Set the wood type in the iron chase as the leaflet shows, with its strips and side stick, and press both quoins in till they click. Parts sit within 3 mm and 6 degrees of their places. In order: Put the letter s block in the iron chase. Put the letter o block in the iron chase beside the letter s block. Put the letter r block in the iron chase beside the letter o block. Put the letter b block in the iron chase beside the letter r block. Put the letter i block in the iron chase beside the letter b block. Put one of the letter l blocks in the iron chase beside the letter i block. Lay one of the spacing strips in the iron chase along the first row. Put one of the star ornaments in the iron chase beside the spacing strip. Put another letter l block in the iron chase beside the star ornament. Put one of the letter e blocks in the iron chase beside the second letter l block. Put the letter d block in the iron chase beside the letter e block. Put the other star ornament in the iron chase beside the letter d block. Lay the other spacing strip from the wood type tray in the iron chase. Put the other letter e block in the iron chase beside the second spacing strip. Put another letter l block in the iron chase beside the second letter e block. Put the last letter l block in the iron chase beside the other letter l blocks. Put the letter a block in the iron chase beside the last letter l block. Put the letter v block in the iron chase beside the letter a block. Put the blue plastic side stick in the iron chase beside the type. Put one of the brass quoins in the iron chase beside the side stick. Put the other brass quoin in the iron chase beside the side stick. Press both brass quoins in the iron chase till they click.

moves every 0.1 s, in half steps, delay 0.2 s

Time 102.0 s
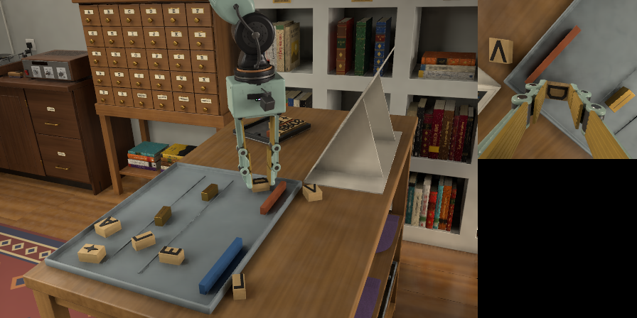C524 R504619499501600500402501482041e431442491

R500462502
R503462516500504502500
R505466537500510502500
R508476571498518502500
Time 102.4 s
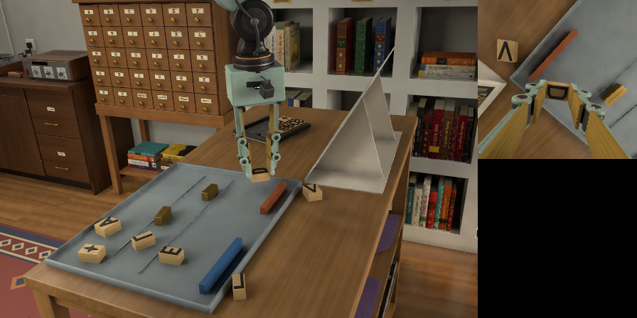C524 R504613499501600500402501482041e428438491

R511484603498528500500
R513490626500534500500
R514494632500534500500
R516496634502534500500
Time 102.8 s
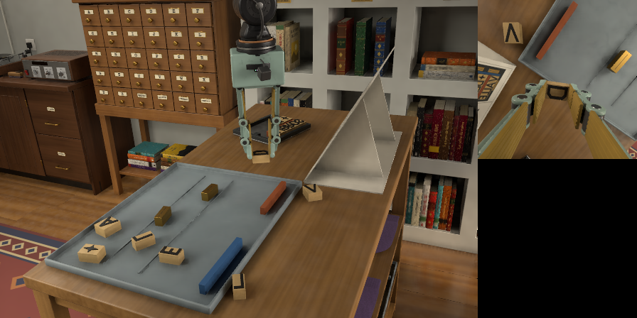C524 R506607517500600499400500499041e426436499

R514498634502536498500
R514500634504536498500
R514504634504536496500
R516504634504536498500
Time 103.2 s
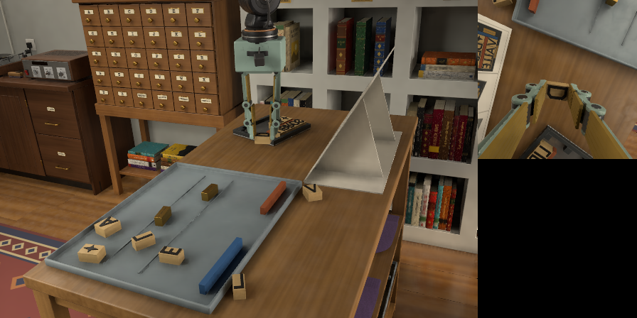C524 R508606545499600498403499525041e426442517

R514508634504536498500
R514510634504536498500
R514512632502534496500
R514512614502530496500
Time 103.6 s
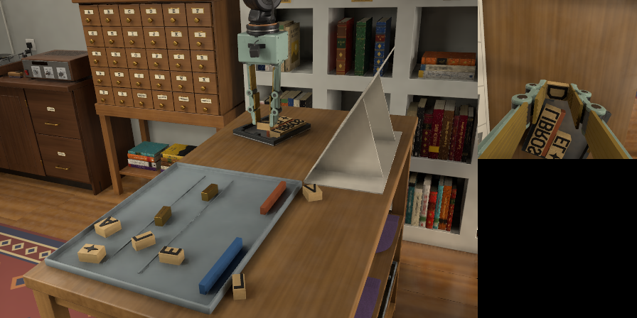C524 R511607573498600498414499550041e426451533

R510514591504524496500
R506518561506516497500
R505520537504510498500
R505516514504504498500
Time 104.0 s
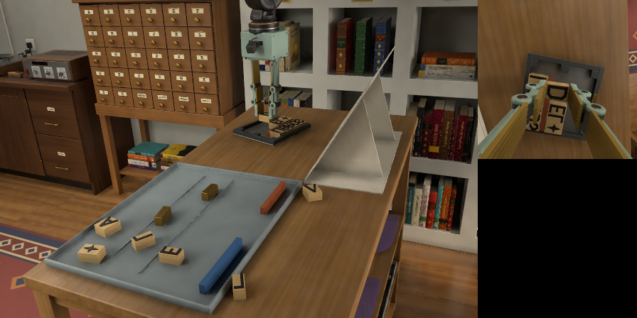C524 R513610596499600498426500567041e425463547

R502510502
R500502498
hold
R500500500
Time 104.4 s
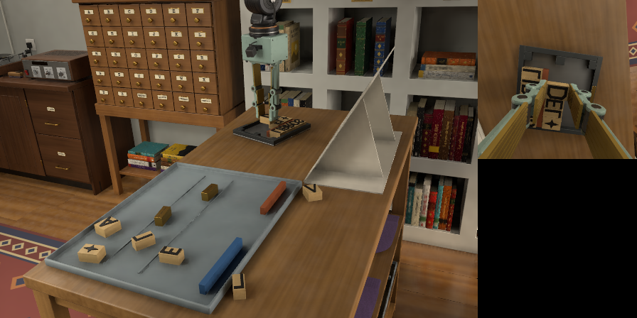C524 R514613599500600500428500569041e426467550

hold
R500502500
R502514500
R504524502
R505530507
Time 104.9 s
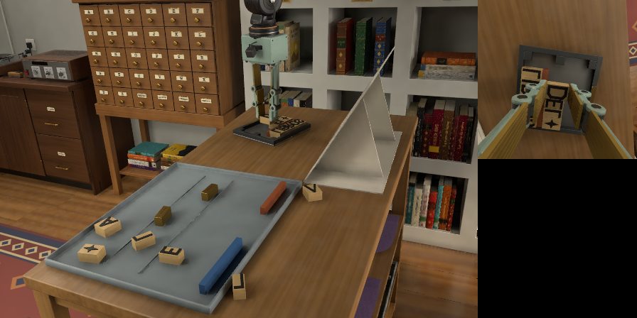C524 R514613599500600500428500569041e426467549

R507526509
R509516509
R509510507
R506504505
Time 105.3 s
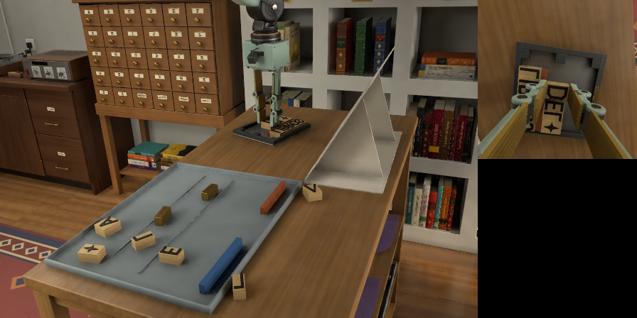C524 R515618600499600500428500569041e427472551

R504504502
hold
hold
hold
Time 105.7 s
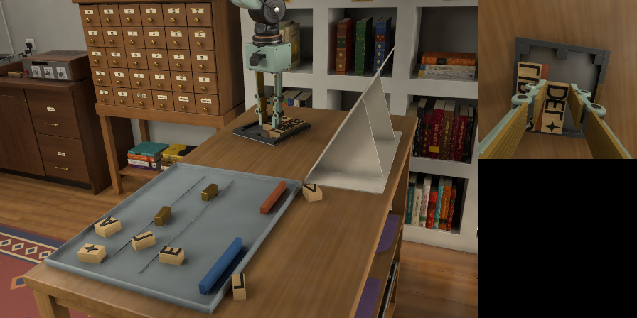C524 R516620601500600500428500569041e428474551

R502500500500498500514
R502500500500498500504
hold
R500500502
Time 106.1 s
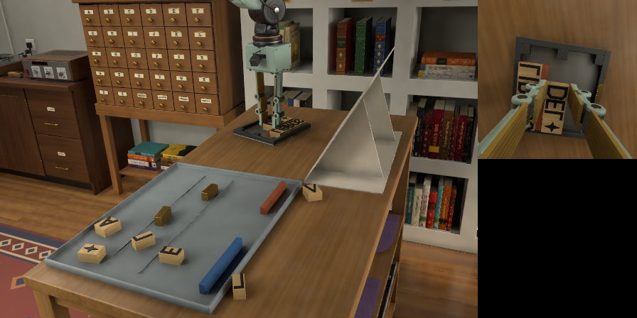C524 R516620601500600500427500569041e428475551

hold
R500500500
R500496500
R500484500
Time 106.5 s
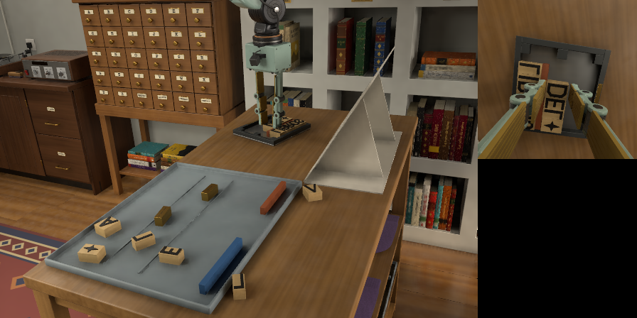C524 R516619601500600500427500569045e428475551

R498472498
R491468485
R481472468500498500513
R462478436500494500500
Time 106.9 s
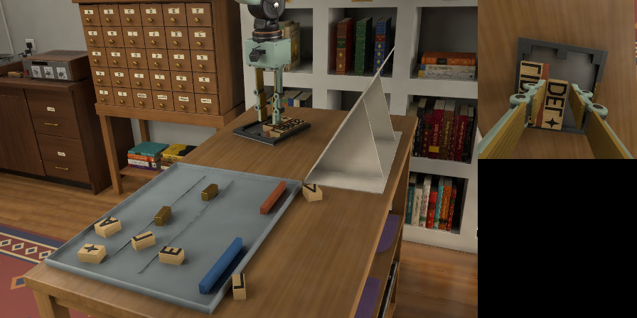C524 R516615601500600500427500569045e427472551

R444482409500492500500
R434486390500490502500
R430488383498490502500
R429490381498490504500
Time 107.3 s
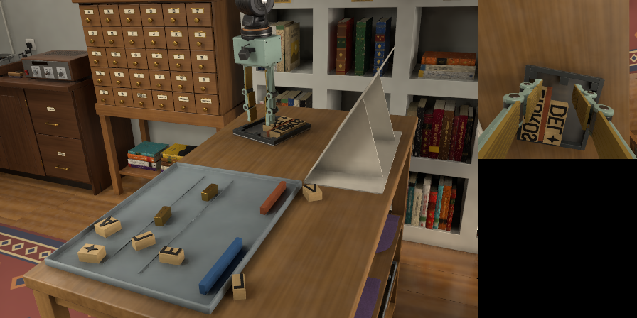C524 R507611586501600501424501565058e424457544

R429490381498490504500
R429492379497490506500
R429494381495490506500
R429496379495490506500
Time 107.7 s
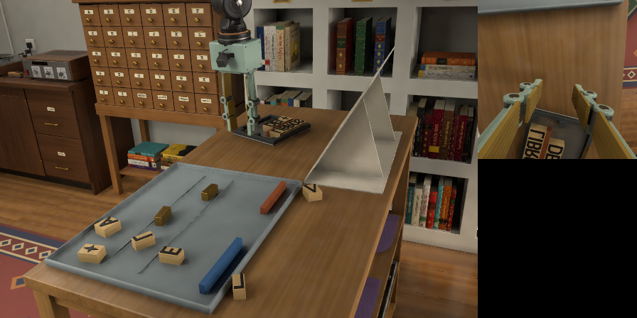C524 R492609561502600502419501559058e418438530

R429498381495490506500
R431498381496490504500
R431500381496490504500
R429500379495490506500
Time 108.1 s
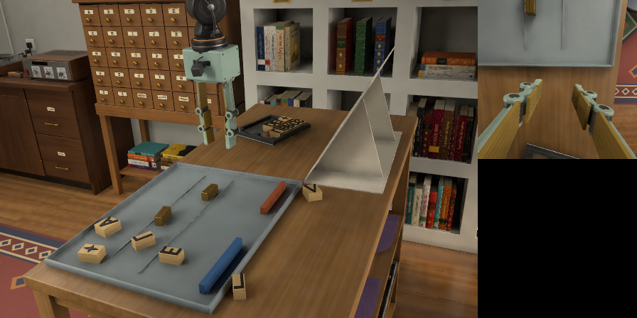C524 R477609535502600502415501553058e414426516

R429500379497488506500
R429502381498490504500
R431502381496490504500
R431504381496490504500
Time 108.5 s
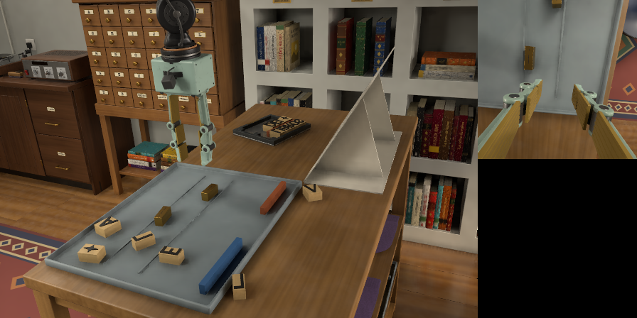C524 R462608510502600502411501546058e411418501

R431504381496490504500
R429504381496490504500
R429506381496490504500
R431508381498490504500
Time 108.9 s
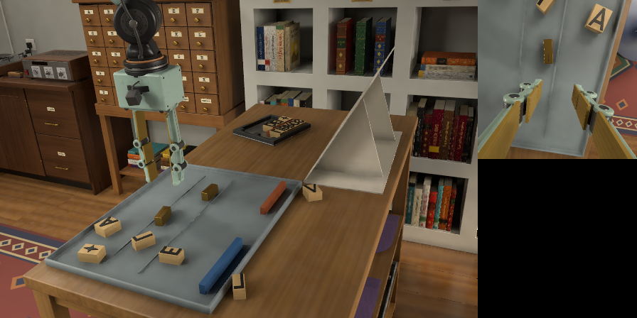C524 R447609485502600502408501539058e408413484

R431506381498490504500
R431506381496490504500
R430508383496490504500
R439510398498488504500
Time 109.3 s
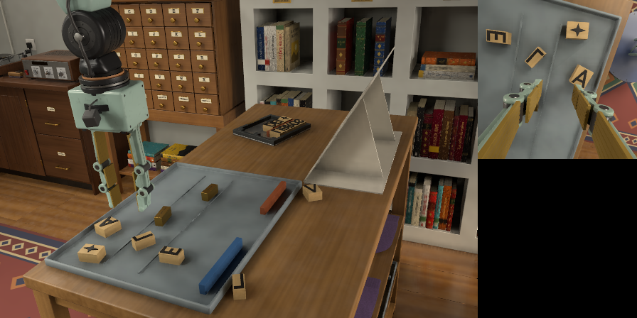C524 R432610460501600502405501533058e405411464

R453510421498490504500
R471512449498492502500
R483514470
R493512485
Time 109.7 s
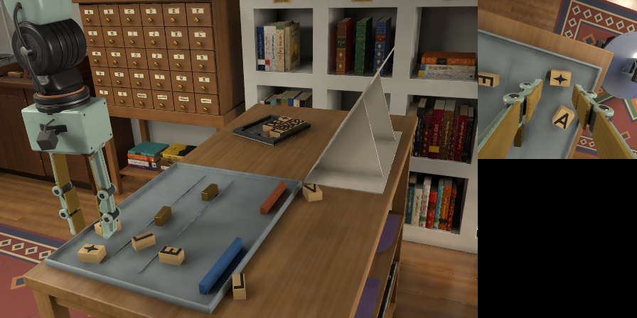C524 R420612440501600501404501527058e402410446

R499510494
hold
hold
hold
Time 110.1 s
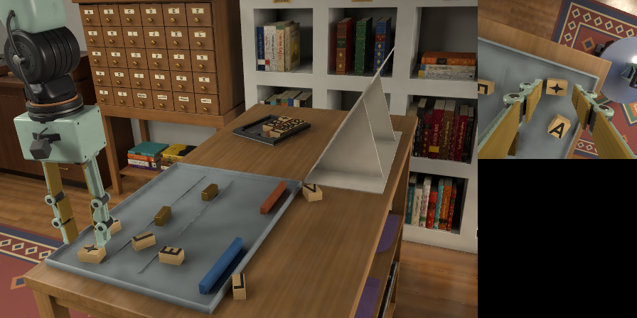C524 R418614437500600500403500526058e403412441

R502512500500498500500
R502522500500498500495
R502528502
R500524502
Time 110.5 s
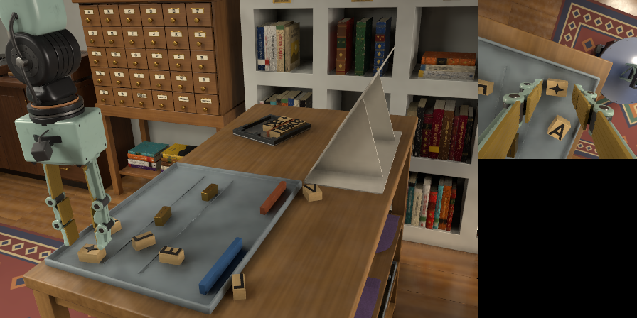C524 R419616437500600500403500525058e404413441

R500516500
R500508498500500500484
hold
R500500500
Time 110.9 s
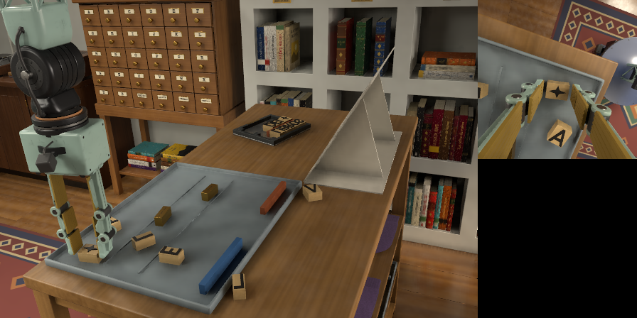C524 R419620437500600500403500525050e408418440

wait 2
R500498500
R500494500
R500486500
R500476500
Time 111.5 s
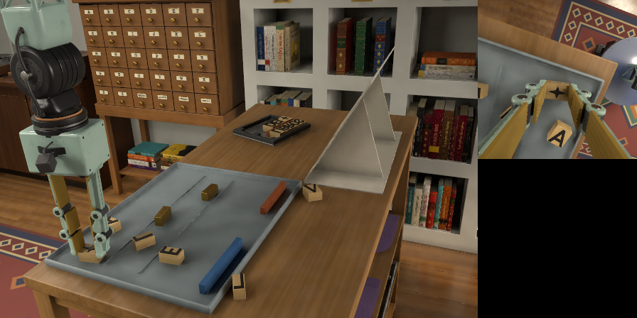C524 R419620437500600500403500525041e408418440

R498466500
R500462502
R509466515
R519474532500502500500
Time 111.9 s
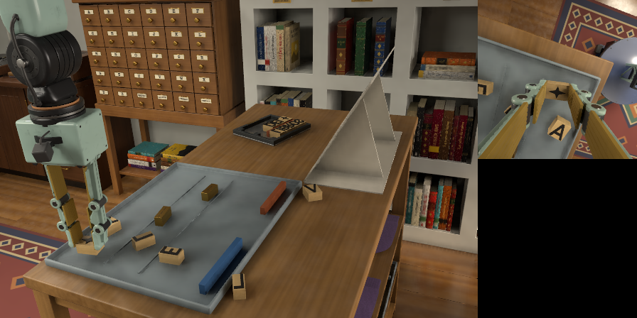C524 R419614437500600500403500525041e404414441

R535482561500506502500
R550486587500508500500
R563490606500510500500
R564490612502510500500
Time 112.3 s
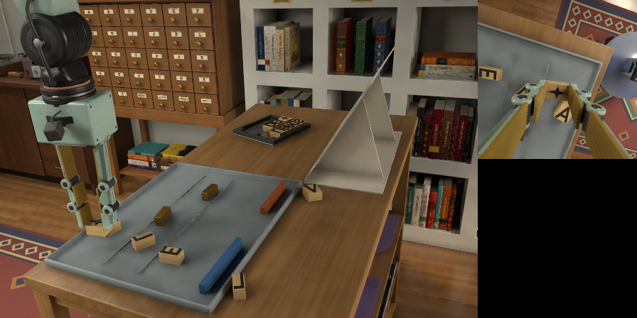C524 R424609446500600500404500528041e401409449

R566492615504510498500
R568494617504510496500
R566496616504510496500
R566498616506510499500
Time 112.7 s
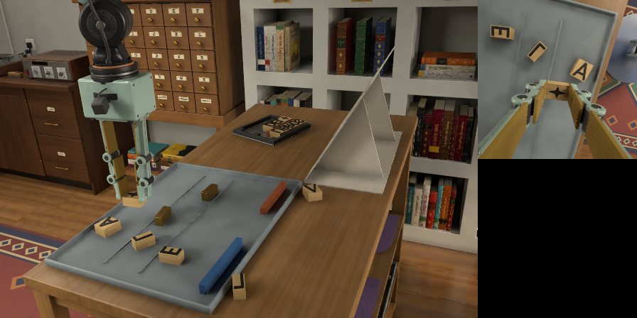C524 R437607469499600498406500535041e404409470

R566498614506512499500
R566498614506512499500
R566500616504510496500
R568502617504510496500
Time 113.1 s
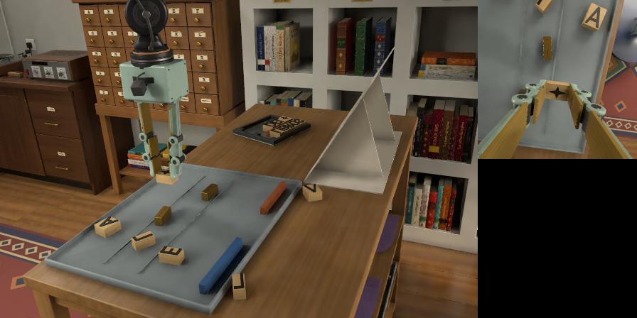C524 R451606493499600498409500542041e407412488

R568502617504510496500
R566502614506510497500
R566504614506512497500
R568504615504512496500
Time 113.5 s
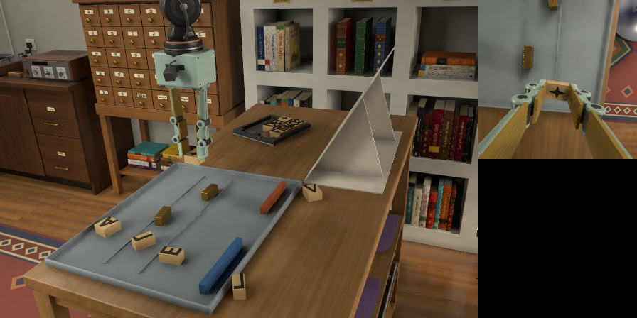C524 R465606518499600498413500549041e410418504

R568506615504510498500
R568506615504510496500
R568508615504510496500
R566508614504510496500
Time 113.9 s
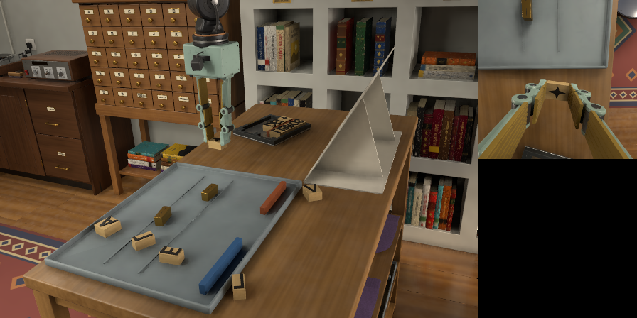C524 R479607542498600498417500556041e414426518

R568508615504510496500
R568508613504512496500
R566510614505512494500
R566512612505510494500
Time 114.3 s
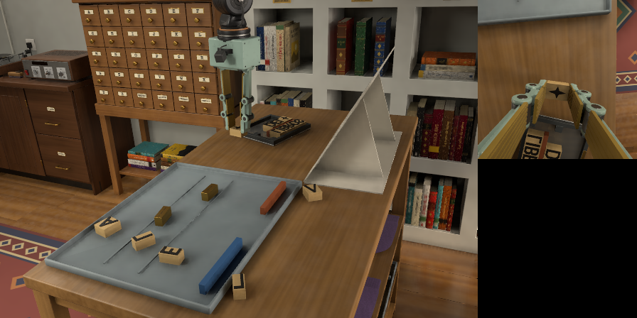C524 R493608566498600498422500562041e418438531

R557512598505508494500
R547512577504506496500
R531514551506504497500
R519514532
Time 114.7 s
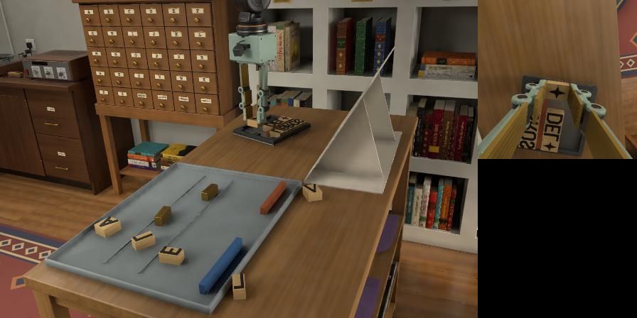C524 R505610588498600498427500568041e422454544

R511512513504502496500
R504508504
hold
hold
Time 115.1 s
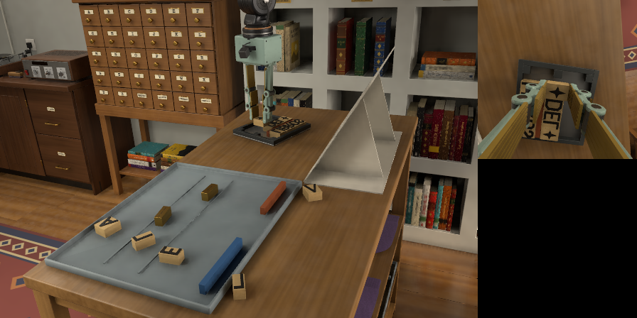C524 R509612594499600499428500569041e424461547

hold
hold
R502514500
R504526500
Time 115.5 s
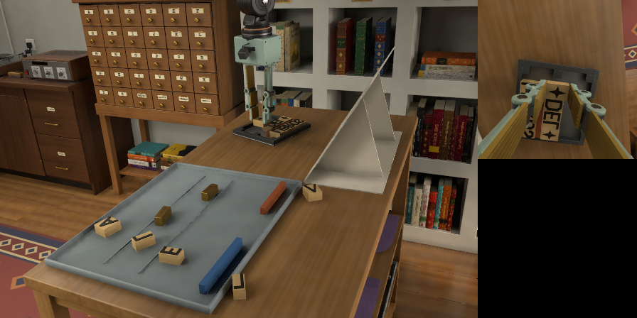C524 R509613594500600500428500569041e424460547

R508532505500498500500
R507526507
R507518509
R507508509
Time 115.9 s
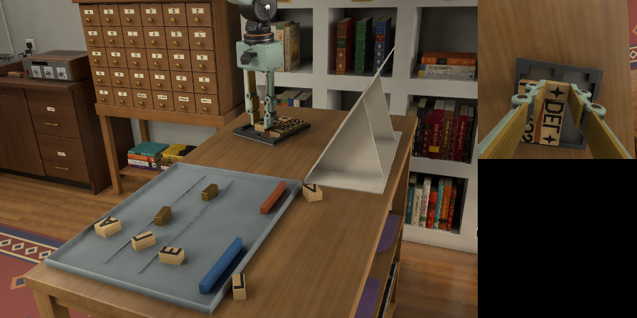C524 R510617594499600500427500569041e425464548

R506502505
R504504502
R502504500
hold
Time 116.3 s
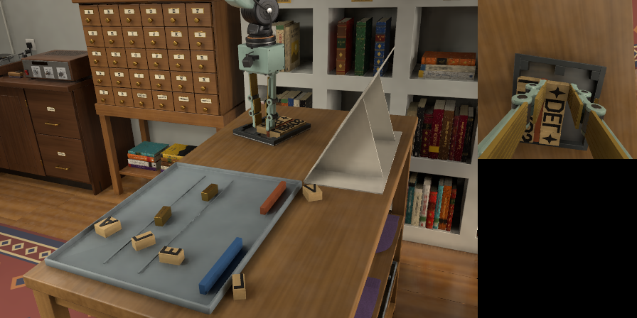C524 R511619596500600500427500569041e426467549

hold
R500500500500500500515
R500500500500500500504
hold
hold
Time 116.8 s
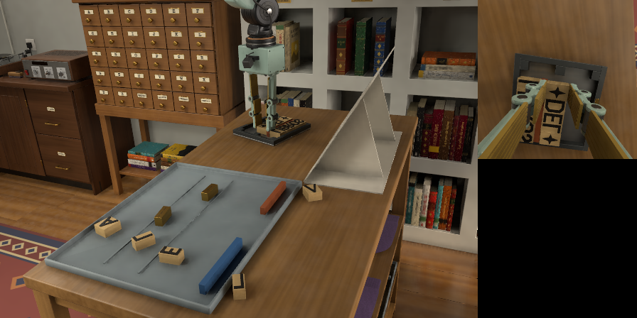C524 R511620596500600500427500569041e426467549

hold
hold
R500502500
R500500502
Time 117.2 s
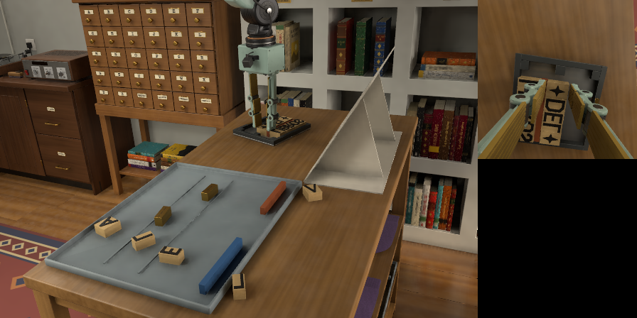C524 R511619596500600500427500569045e426467549

R500492502
R500478500
R499466492500496500500
R500464476500490500500
R499472450500476500540
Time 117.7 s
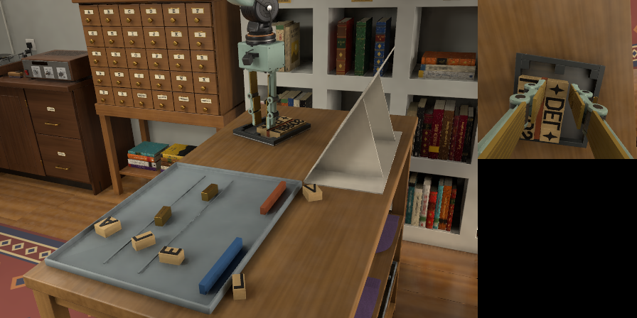C524 R511616596500600500427500569045e426466549

R498482415500458500540
R498488389500446502540
R497490375500440502540
R498494373500438502540
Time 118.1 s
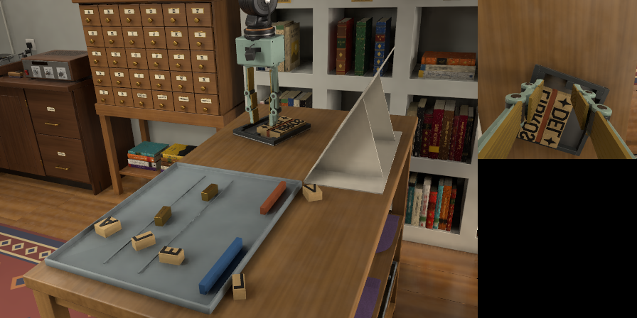C524 R511611583501600500413501550061e425458542

R496496371498436502540
R498498371498436502540
R496502371498438502540
R498504371498438502526
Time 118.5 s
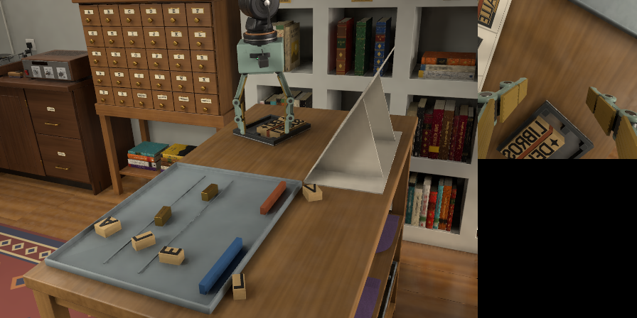C524 R510610559501600501401501512111e426448526

R496506373496438502500
R496508373496438502500
R498508373496438502500
R498510371496438502500
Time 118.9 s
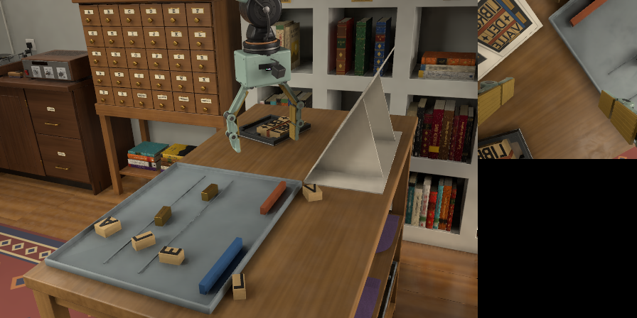C524 R509611528501600501409501460152e428443510

R496512371498438502500
R497512383498442500500
R499514401496452500500
R496516429496466500500
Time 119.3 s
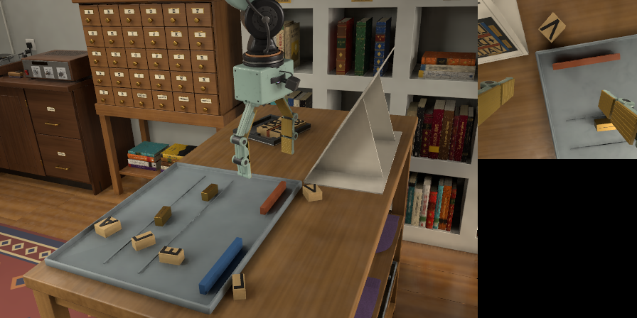C524 R509613501500600502437501423152e430441493

R498518454496478500500
R500516476496488500500
R501512492
R500506498
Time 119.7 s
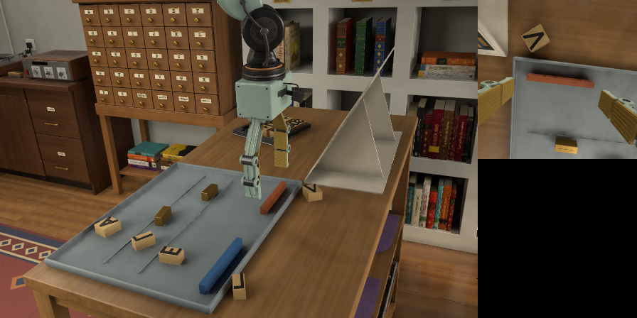C524 R508617488500600501457501410152e432442483

hold
hold
hold
R500510502
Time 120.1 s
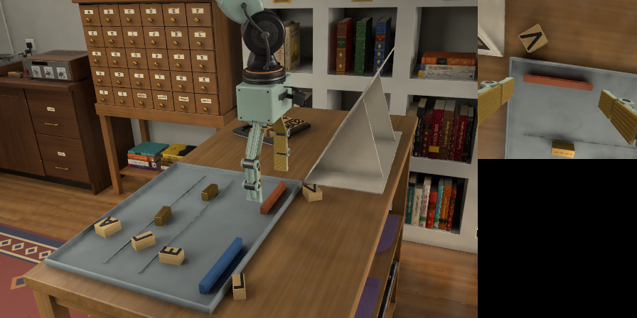C524 R509618487500600500457500410152e433443483

R500522500500500500495
R500528500
R500526500
R500518500
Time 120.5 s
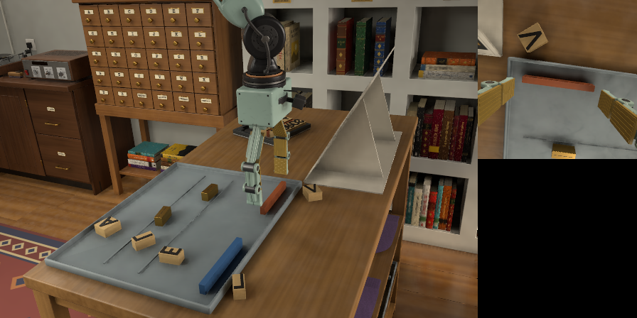C524 R509621487500600500457500410147e433444483

R500510500500500500484
hold
hold
hold
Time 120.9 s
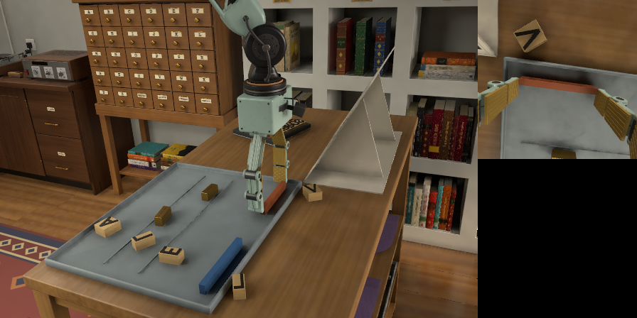C524 R508624487500600500457500410135e435447483

hold
R500498500
R500494500
R500484500
R500474500
R500466500
